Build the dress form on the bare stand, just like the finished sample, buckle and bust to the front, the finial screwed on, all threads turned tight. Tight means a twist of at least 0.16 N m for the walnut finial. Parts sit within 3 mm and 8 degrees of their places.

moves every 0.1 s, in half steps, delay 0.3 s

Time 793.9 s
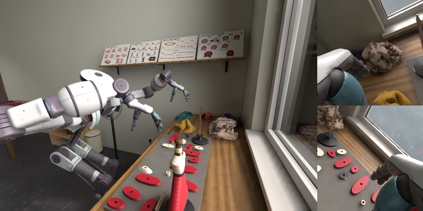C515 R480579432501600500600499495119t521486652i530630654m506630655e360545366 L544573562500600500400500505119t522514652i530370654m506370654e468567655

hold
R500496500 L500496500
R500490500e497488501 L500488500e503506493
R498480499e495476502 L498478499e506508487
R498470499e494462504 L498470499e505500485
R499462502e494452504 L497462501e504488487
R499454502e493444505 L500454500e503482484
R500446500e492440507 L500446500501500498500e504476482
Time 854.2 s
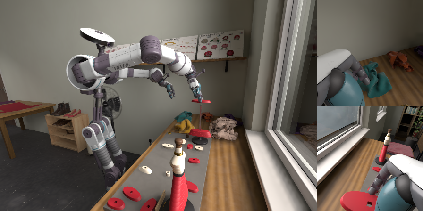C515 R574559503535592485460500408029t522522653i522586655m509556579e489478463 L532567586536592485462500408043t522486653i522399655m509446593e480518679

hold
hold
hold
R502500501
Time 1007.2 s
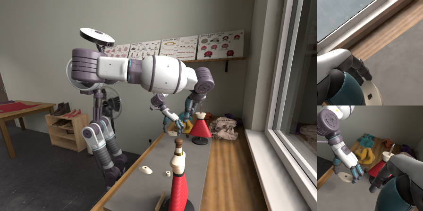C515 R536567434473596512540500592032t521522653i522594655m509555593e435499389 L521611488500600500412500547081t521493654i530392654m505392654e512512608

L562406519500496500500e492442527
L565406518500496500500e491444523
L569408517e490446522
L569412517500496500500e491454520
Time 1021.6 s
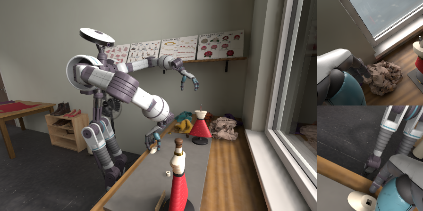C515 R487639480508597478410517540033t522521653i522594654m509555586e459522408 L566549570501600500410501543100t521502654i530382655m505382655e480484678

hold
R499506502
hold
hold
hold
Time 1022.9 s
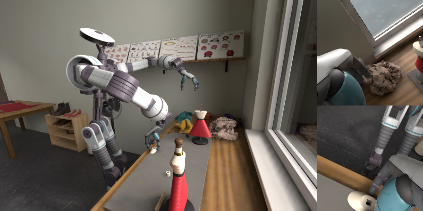C515 R487639480512596476411521540024t522526653i522588655m509554593e459521408 L566549570501600500410501543100t521502654i530382655m505382655e480484678

Rt500505499i501495499m500500498
Rt500509498i501490498m500499496
Rt501511498i502489498
Rt501512498i502488498m500500496
Rm500500496
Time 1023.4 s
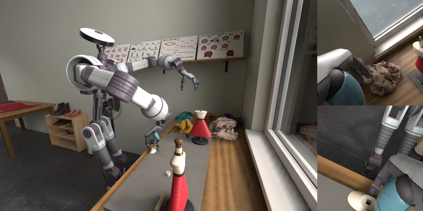C515 R487639480512596476411521540020t522529653i523585655m509555592e459521408 L566549570501600500410501543100t521502654i530382655m505382655e480484678

R499490502i501488497m500500496e502488501
R500478500m500500496
R504468502498502499500
R509462504500506500500t501511498i501491498m500500496
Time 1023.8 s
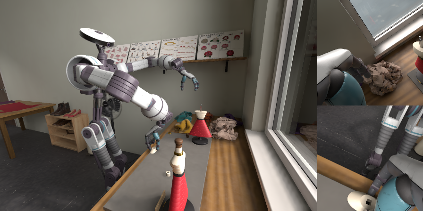C515 R487639480512596476411521540018t522530653i523584655m509554588e459521408 L566549570501600500410501543100t521502654i530382655m505382655e480484678

R521448512500514500500i501494499m500500496
R535434515500520500500t500504499i501497500m500501497
R550422520499528502500t499493502i499508503m499500512
R563416521499532502500t499496503i499506503e510462507
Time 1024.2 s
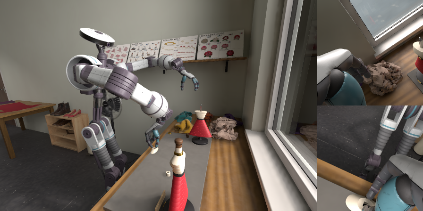C515 R487634480512596475411522541005t522539652i524574652m509554583e459517407 L567549570501600500410501543100t521502654i530382655m505382655e479484678

R549438519500526500500t499499502i499501502
R523472509t499505500i500496500m500501503
Rt500507500i501494500
Ri501495500
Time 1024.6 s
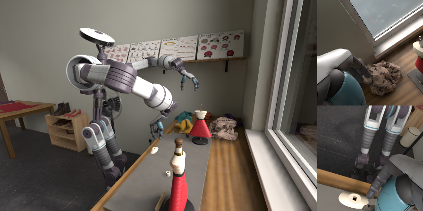C515 R497618484507596474420521557006t522539653i524577655m508553590e459510407 L567549570501600500410501543100t521502654i530382655m505382655e479484678

R499500502500500500500t500504500i500495500
Rt500505500i500494500
Rt500505500
R502500501t500505500
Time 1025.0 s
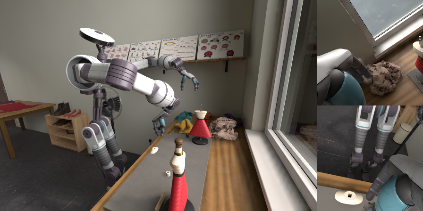C515 R499614485506596474424521561000t522545653i525571655m508554593e460509407 L567549570501600500410501543100t521502654i530382655m505382655e480484678

Rt500505498i501493498m500500499
Rt500504499i501495499m500500497
Rt500503499i501496499m500500498
Rm500500498
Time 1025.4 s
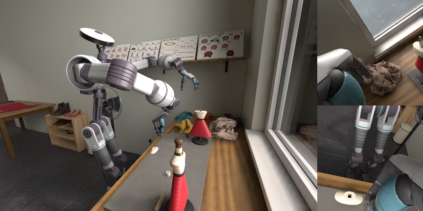C515 R499614485506596474424521561000t522549654i525567656m508554593e460509407 L567549570501600500410501543100t521502654i530382655m505382655e479484678

Rt500503499i500498499m500499500
Rm500500501
hold
Rt500503499i500501500m500500501
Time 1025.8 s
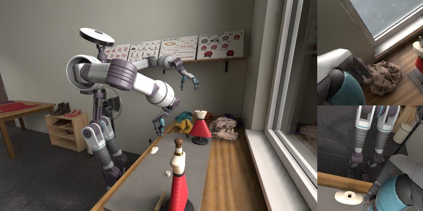C515 R499614485506596474424521561000t521549654i525565655m508554590e460509407 L567549570501600500410501543100t521502654i530382655m505382655e479484678

Ri500502501m500500501
Rm500500501
Rm500500501
Rt500505499i500498500
Rm500500499
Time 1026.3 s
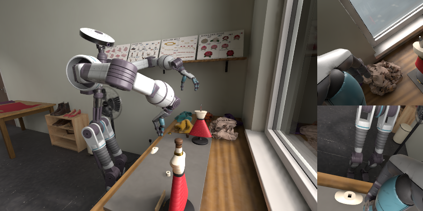C515 R499614485506596474424521561000t521547654i525563655m508554591e460509407 L566549570501600500410501543100t521502654i530382655m505382655e479484678

Rt500505499i500496499m500500498
R500502500t500502499i500498499m500500498
R498504499501498503500t500490500i499510501m500500499
R496508498503498504500t500477500i497525500m500500502
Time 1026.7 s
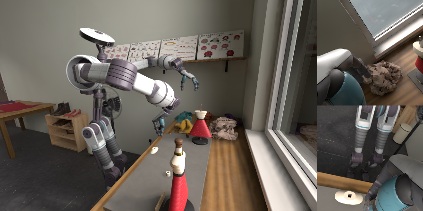C515 R499614485506596474424521561000t521549654i525566655m508554592e460509407 L566549570501600500410501543100t521502654i530382655m505382655e479484678

R496510498505498504500t500471500i497529500
R496512498505498504500i498520499
R495514497502494505500i499509499
R490516498502492505500
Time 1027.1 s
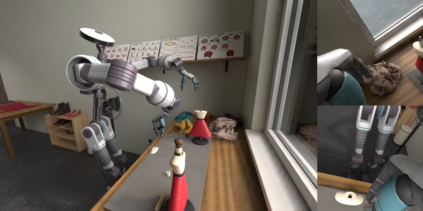C515 R499615484505597475423520561005t521540654i524577656m508554591e460509407 L567549570501600500410501543100t521502654i530382655m505382655e479484678

R488520497503492504500t501500500
R489520495503492504500
R489522495502490505500t500501500i500499500
R487522494504490506500
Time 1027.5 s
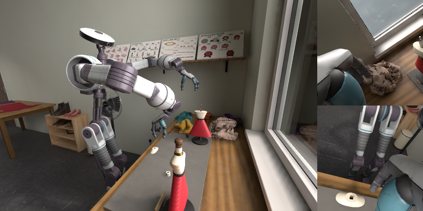C515 R497618484502597477420515558035t521520653i522596655m508554592e460512407 L567549570501600500410501543100t521502654i530382655m505382655e479484678

R486524493502488505500
R486524493503488504500
R487524494503488504500
R486522491502490505500
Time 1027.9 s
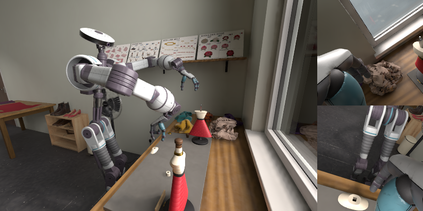C515 R495622483500598479416511553035t521520653i522596655m508554592e459515407 L567549570501600500410501543100t521502654i530382655m505382655e479484678

R486520491502490505500
R488518492502492505500
R490516493502492505500
R492514494502494505500
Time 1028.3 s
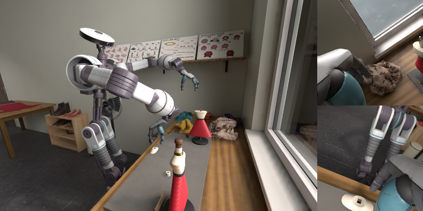C515 R492627481499598481412508546034t521520653i522596655m508554592e459518408 L567549570501600500410501543100t521502654i530382655m505382655e479484678

R494512495502496505500
R495510497502498505500
R496508498502496505500
R498506499
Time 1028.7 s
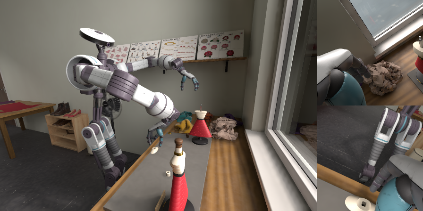C515 R490630479497598483409504542034t521520653i522596655m508554592e459520408 L567549570501600500410501543100t521502654i530382655m505382655e479484678

hold
hold
hold
hold
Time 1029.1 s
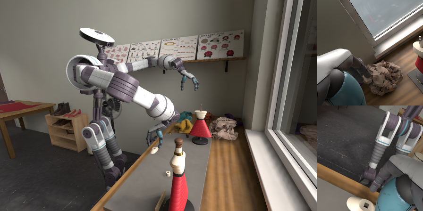C515 R488632479493599484408500540034t521520653i522596655m508554592e460522408 L567549570501600500410501543100t521502654i530382655m505382655e479484678

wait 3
R502516501
R503530499500498500500
R501532498e508512511
R502520501
hold
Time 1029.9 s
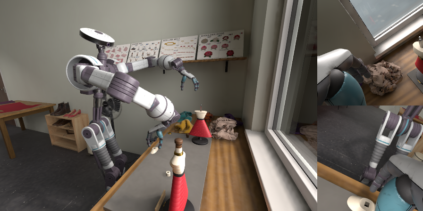C515 R489634478493598484408500540034t521520653i522596655m508554592e460522409 L566549570501600500410501543100t521502654i530382655m505382655e479484678

R499504502
hold
hold
R500500500t500503500i500496500
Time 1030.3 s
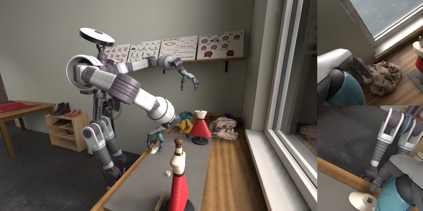C515 R489638478494599484408500539034t521520653i522596655m508554592e461524410 L566549570501600500410501543100t521502654i530382655m505382655e479484678

Rt500504500i500494500
Rt500505500
Rt500504500i501494500
Rt500504500i501494500
Rt500504500i501494500
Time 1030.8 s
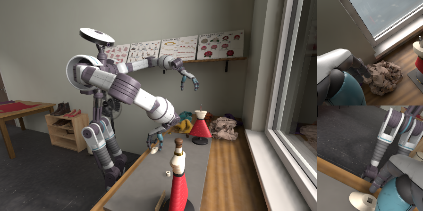C515 R489638478494599484408501539032t521521653i522594655m508554592e461524410 L566549570501600500410501543100t521502654i530382655m505382655e479484678

Rt500505500i501494500
Rt500505500i501494500
Rt500506500i500494500
R500500500t500506500i500494500
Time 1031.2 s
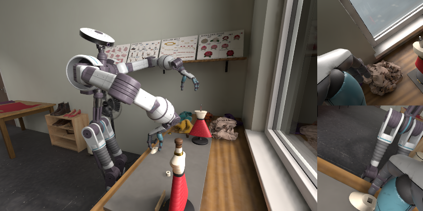C515 R489637478494599484408501539025t522525653i523586655m508554592e461524410 L566549570501600500410501543100t521502654i530382655m505382655e479484678

Rt499507500i500494500
Rt500504499i501496499
Rt500507498i501493498m500500497
Rt501507498m500499496
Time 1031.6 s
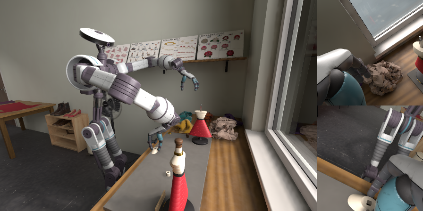C515 R489637478494599484408501539018t522529654i523580655m508554592e461524410 L566549570501600500410501543100t521502654i530382655m505382655e479484678

Rt501509498i501492498
Rm500500496
R501500503
R498500508500502500500m500500496
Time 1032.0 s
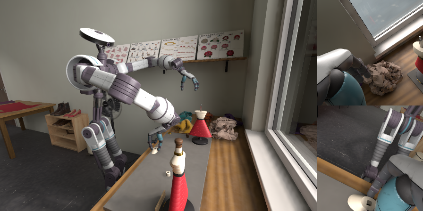C515 R489637478494599484408500539017t521529653i523579655m508554590e461524410 L566549570501600500410501543100t521502654i530382655m505382655e479484678

R495500511m500500496
R494500513500502500500
R497500512500502500500m500501497
R498500508
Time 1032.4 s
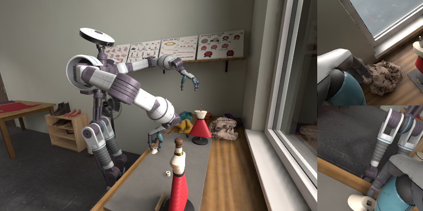C515 R489637479493599484408500539016t521530653i523579655m509554586e461524410 L566549570501600500410501543100t521502654i530382655m505382655e479484678

hold
hold
R499500502499500497500t501506499i501494498
R499500502497500492500t500502500i500498500
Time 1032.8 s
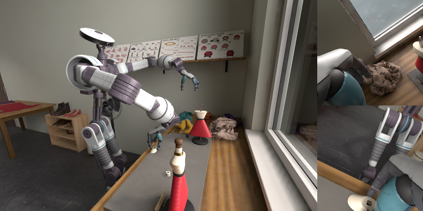C515 R488637481493598484409500540016t521530653i523579655m509555582e461524410 L566549570501600500410501543100t521502654i530382655m505382655e479484678

R498500504493500486500t500499500i500501500
R498502504491500482500
R499506502493500483500t500499500i500501500
R500508500493500486500t500499500i500501500
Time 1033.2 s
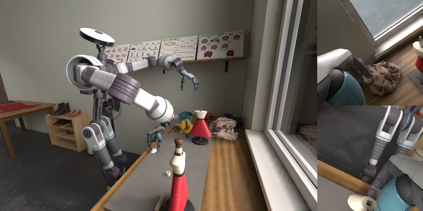C515 R488637481497598483409504540018t521529653i523579655m509555581e461524410 L566549570501600500410501543100t521502654i530382655m505382655e479484678

R503510499t500497500i499503500
R502510501t500494499i499508499m500500503
R503508499501500498500t500491500i498513499m500498505
Rm500497506
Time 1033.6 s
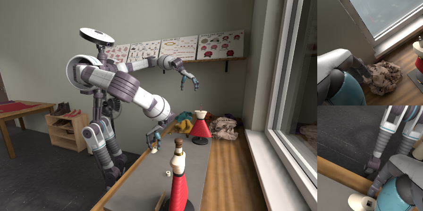C515 R488638481507597477410516540021t521527654i523582656m509555581e460521409 L566549570501600500410501543100t521502654i530382655m505382655e479484678

Ri499504500m500500507
Rt500495500i500499500m500502506
Rm500502504
R500504500
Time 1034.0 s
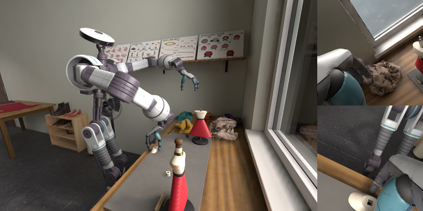C515 R488639480509597478410517540032t521521653i521595655m509552587e460522409 L566549570501600500410501543100t521502654i530382655m505382655e479484678

R499506502i500499500m500500501
Rt500499500
hold
Rt500501500
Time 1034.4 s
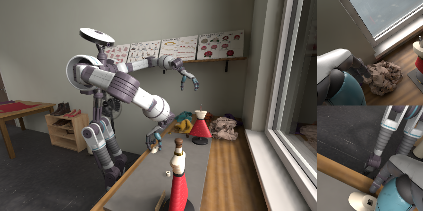C515 R488640480509597478410517540035t521518653i521593655m509554592e460522409 L566549570501600500410501543100t521502654i530382655m505382655e479484678

hold
Rt499502500i500498500
R500500500498500499500t500505500i501495500
R500498500496500494500i501495500
R499498502t500505500i501495500
Rt499504500i500495500
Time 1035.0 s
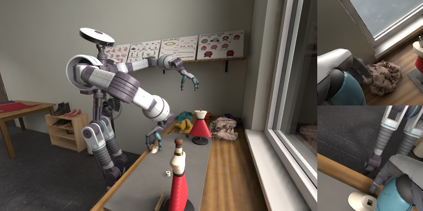C515 R488640481509597477410518540035t522518653i522592655m509554592e460522409 L566549570501600500410501543100t521502654i530382655m505382655e479484678

Rt499504500i500495500
Rt500504500i500495500
Rt500504500i500499500
Rt500504500
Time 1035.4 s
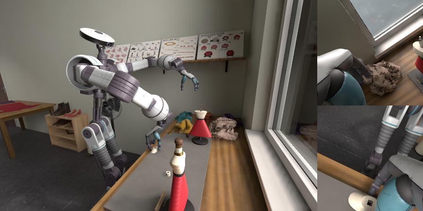C515 R488639481512596476411521540027t522523653i523586655m509554592e460521409 L566549570501600500410501543100t521502654i530382655m505382655e479484678

Rt500501500
Rt500503500i501493499
Rt501507499i502489498m500500496
Rt501511498i502486497
R502498501m500500496
R502488501t501512498i502486497m500500496
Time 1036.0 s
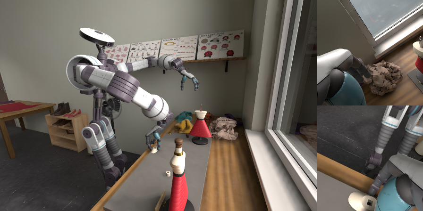C515 R488639481512596476411521540022t521527653i523584655m509554593e460521409 L567549570501600500410501543100t521502654i530382655m505382655e479484678

R502478501t501511498m500500496
R504468502500504500500m500500496e498478495
R509462504500508500500m500500496
R523448509500514500500
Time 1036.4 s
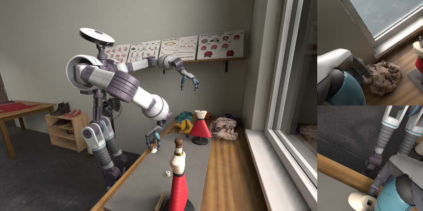C515 R488639481512596476411521540020t521529653i523583655m509555587e460521408 L567549570501600500410501543100t521502654i530382655m505382655e479484678

R537436515499520502500t501512498m500500496
R556424522499528502500
R568420526500534500500
R574418526500536500500m500501499
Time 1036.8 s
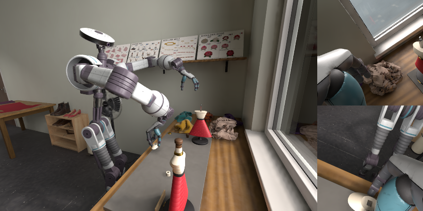C515 R490631481511596475413521544020t521528653i523582655m509555582e459516407 L567549570501600500410501543100t521502654i530382655m505382655e479484678

R572422525500538500500e515464514
R570428525500538500500
R572430521498540499500
R570434520500540500500
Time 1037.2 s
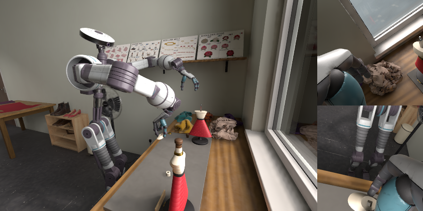C515 R500616485506596474423521560020t521528653i523582655m509555580e461510408 L567549570501600500410501543100t521502654i530382655m505382655e479484678

R568436519500538500500
R567438517500538500500
R567438517499538497500
R567438517499540497500
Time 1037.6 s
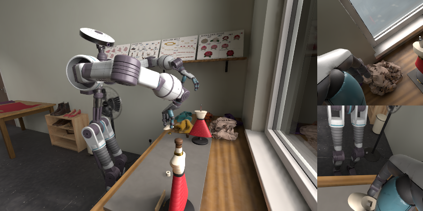C515 R516600490497596473445521581021t521528653i523582655m509556579e464504412 L567549570501600500410501543100t521502654i530382655m505382655e479484678

R567438517500540500500
R570438516500538500500
R572440517501538498500e516468523
R575440516499538497500
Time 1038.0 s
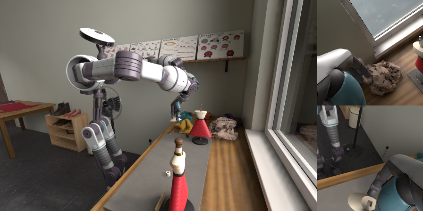C515 R529587493490596474469521593021t521528653i523582655m509556579e467499414 L566549570501600500410501543100t521502654i530382655m505382655e480484678

R577436515499540497500
R581438516500540500500
R584438518500538500500
R591446519499536497500
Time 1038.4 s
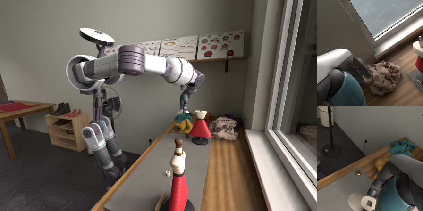C515 R544574496483596478495521598021t521528653i523582655m509556579e470493419 L566549570501600500410501543100t521502654i530382655m505382655e479484678

R593454522499534497500
R587476526499528497500
R574496526499522497500
R552512520499514497500
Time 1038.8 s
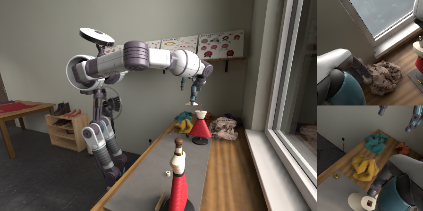C515 R560561500478596484522521595021t521528653i523582655m509556579e475488428 L567549570501600500410501543100t521502654i530382655m505382655e479484678

R532516513499508497500t502512498i501488497
R514514507498504499500
hold
hold
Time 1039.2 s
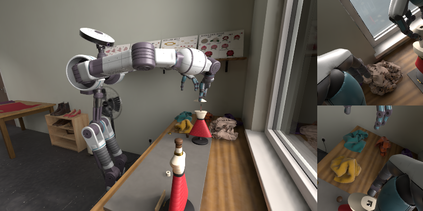C515 R575559505475596488538521590021t521528653i523582655m509556579e482489439 L567549570501600500410501543100t521502654i530382655m505382655e479484678

hold
R501506503501504498500
R501512503500506500500
R499516502500504500500
